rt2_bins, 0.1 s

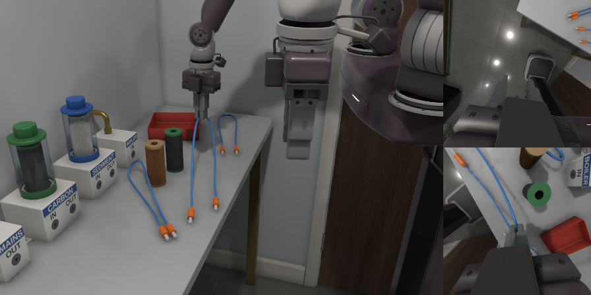R 500 -179 960, 2 1 -100, 93 -37 2, 5. L 316 398 1153, 0 0 -100, 0 -100 0, 40. Base. Camera 390 890 1382, 4 -90 -44, -100 -5 0

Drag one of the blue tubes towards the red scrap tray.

0 130 122 116 127 129 128 255 128 128 128 128 128 128 146 128 128 128
